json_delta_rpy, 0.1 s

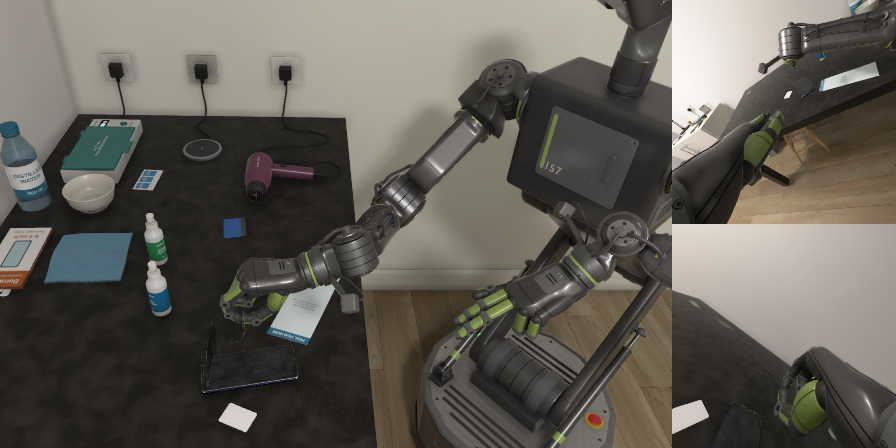R 728 -194 120, 53 -25 -81, 70 -41 58, 0, tips 18 40 107, 19 50 107, 6 45 62, -10 43 56, -22 42 51. L 397 100 126, 12 -8 -99, -92 37 -14, 30, tips 55 -104 74, 27 -143 97, 5 -154 102, -10 -38 59, -24 -37 55. Camera 1026 374 811, -53 -59 -61, -76 65 3

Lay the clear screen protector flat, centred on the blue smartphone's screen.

{"right": {"position": {"x": -3.8, "y": 1.7, "z": -5.3}}}
